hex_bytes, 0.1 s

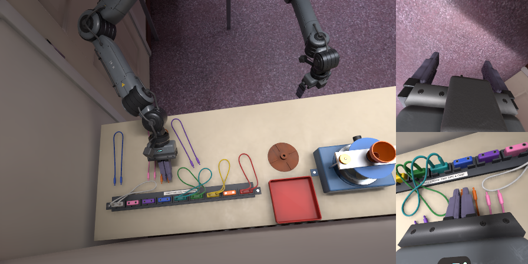R -211 837 161, 7 65 -76, -100 3 -7, 7. L 375 1009 566, 0 100 0, -90 0 -44, 94. Base. Camera 1638, -12 93 35, 99 12 0

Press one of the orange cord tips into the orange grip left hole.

85B78A7B98007DF99CFEB800800800800800800000800800800
